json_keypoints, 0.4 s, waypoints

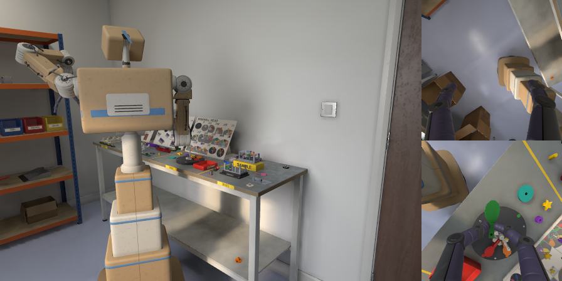R 332 -284 110, 22 0 -98, 92 -34 21, 5, tips 0 -11 145, 0 11 146. L 336 352 379, 0 0 -100, 0 -100 0, 126, tips 0 75 146, 0 -74 147. Base. Camera -1455 -25 501, 95 -26 -19, -27 -96 -1
{"right": {"points": [305.6, -284.0, 226.7, 320.6, -280.2, 107.1, 343.4, -288.6, 112.2], "thumb": [0.0, -10.7, 145.1], "index": [0.0, 10.7, 145.7]}, "left": {"points": [336.2, 351.9, 499.0, 335.8, 278.8, 379.0, 335.9, 424.9, 379.0], "thumb": [0.0, 74.6, 146.0], "index": [0.0, -74.0, 146.6]}, "base": [0.0, 0.0, 0.000]}

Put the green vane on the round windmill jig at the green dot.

{"right": {"points": [339.8, -324.9, 227.0, 357.1, -320.1, 107.9, 371.8, -333.3, 111.2], "thumb": [0.0, -1.2, 141.2], "index": [0.0, -2.7, 139.7]}, "left": {"points": [335.5, 351.8, 499.3, 335.2, 278.8, 379.3, 335.3, 424.9, 379.3]}}
